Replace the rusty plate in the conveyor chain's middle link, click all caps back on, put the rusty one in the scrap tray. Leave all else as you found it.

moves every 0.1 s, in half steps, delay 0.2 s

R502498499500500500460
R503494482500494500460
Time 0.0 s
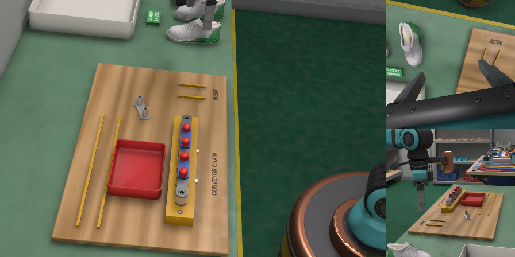C539 R524707616500600500535500406110

R503490457500484500460
R503486420500472500460
R501484389500462500470
R499484369500454500500
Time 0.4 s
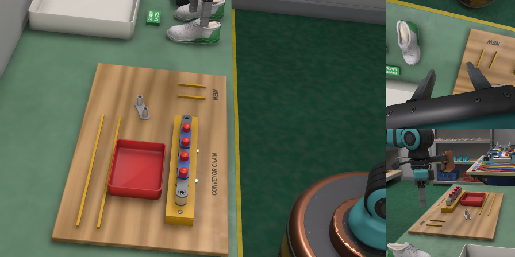C539 R524706612500600500540500408054

R500486359500450500500
R501488357498448501500
R501494357498448501500
R501496357498450501500
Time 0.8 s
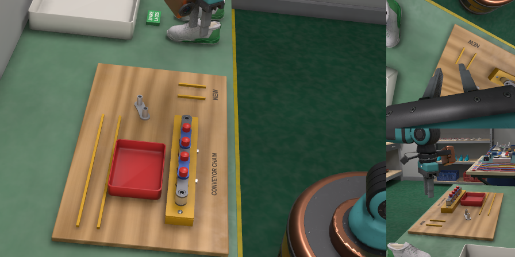C539 R524704592500600501561500421034

R501500357498450501500
R501500357498450501500
R501504357498448501500
R500506355499448498500
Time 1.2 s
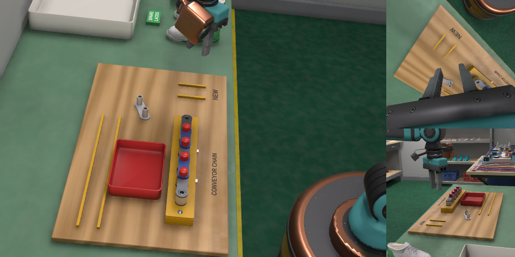C539 R523704569500600501581500441034

R500510355499448498500
R500512355499450498500
R501516357498450501500
R501518373498454501500
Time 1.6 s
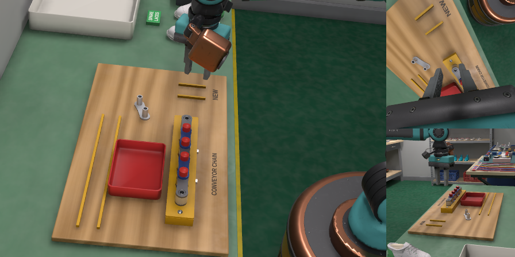C539 R523706543500600501596500470034

R501518393498462501500
R500512428497474499500
R500506461
R501502486497494499500
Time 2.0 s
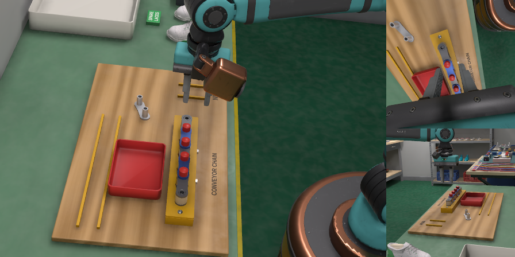C539 R522709526500600501600500491034

hold
R503498501
hold
hold
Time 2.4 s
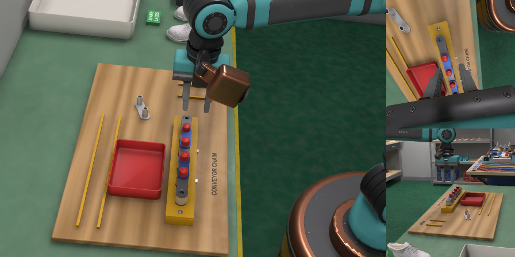C539 R522709523500600500600500496034

hold
R503496501
hold
hold
R503496501
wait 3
R493520504
R484542509501498502500
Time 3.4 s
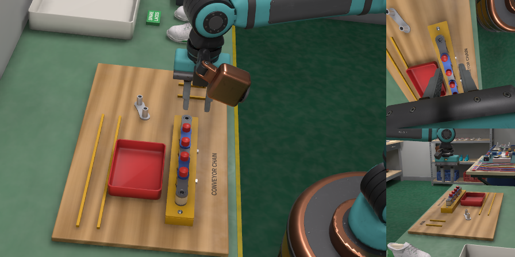C539 R522709523500600500600500496034

R479562512
R481566511
R489556509
R496546505
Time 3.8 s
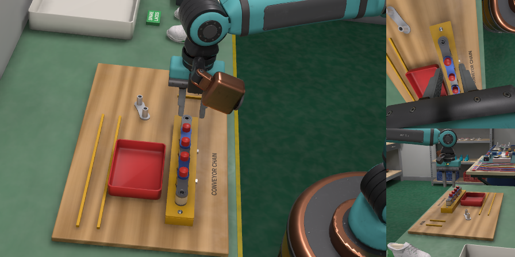C539 R520717524500600500600500496034

R501532502
R503526501
R502514499
hold
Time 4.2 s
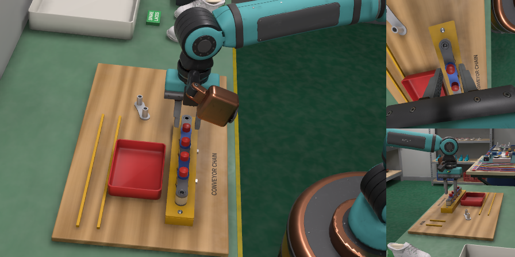C539 R519724525500600500600500496034

hold
hold
R503498501500500500466
hold
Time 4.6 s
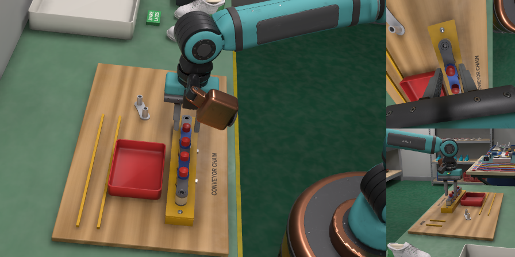C539 R519725525500600500600500496034

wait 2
R503494501
R503476501
R501456502
R497446502
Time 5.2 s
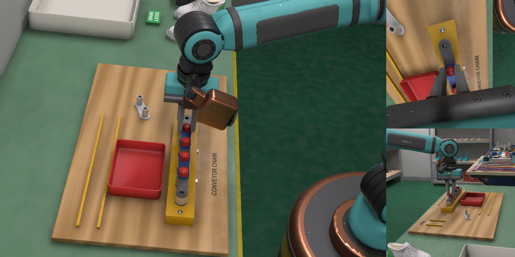C539 R519725525500600500600500496017

R487458501
R463484503
R441502506
R426534508
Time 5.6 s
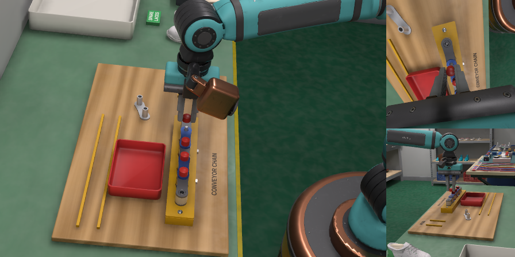C539 R517718525500600500600500496017

R426562508
R444594507
R464606505
R483592503
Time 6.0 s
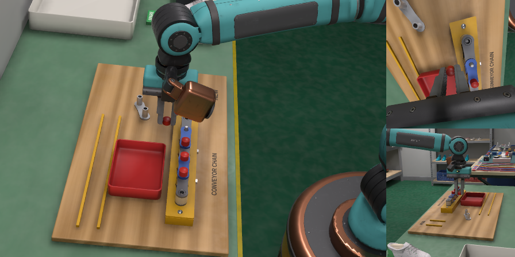C539 R506724526500600500600500496017

R494562501
R500530500
hold
hold
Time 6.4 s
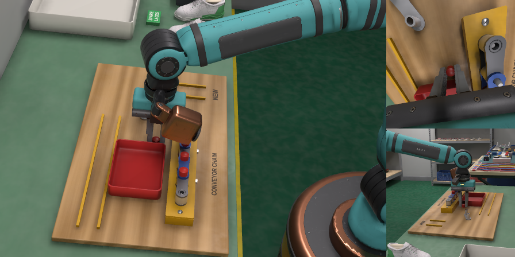C539 R503739526500600500600500496017

hold
R502500499500500500517
hold
hold
R503496501
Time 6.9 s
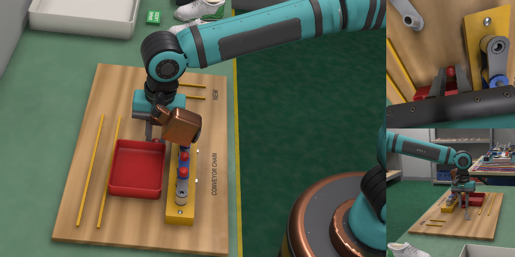C539 R503739526500600500600500496034

R503492501
R503484501
R505460497
R511424491
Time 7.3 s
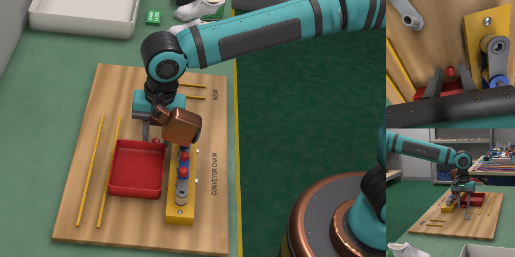C539 R503739526500600500600500496034

R525400479
R545396465
R560420452
R572452440
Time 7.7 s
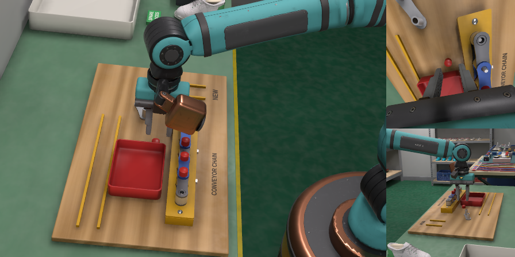C539 R505728525500600500600500496034

R568490442
R556522454
R538534469
R520528486
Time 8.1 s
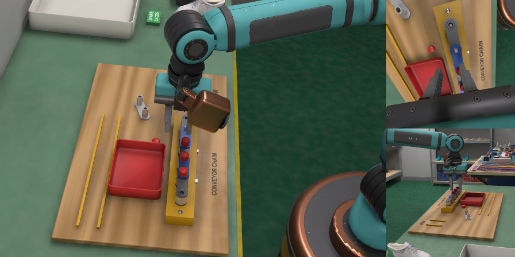C539 R515721516499600500600501496034

hold
hold
R503498501
hold
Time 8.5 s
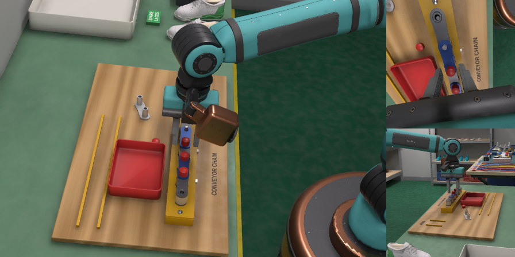C539 R518725513500600500600500496034

R502498499500500500466
hold
hold
hold
R503494501
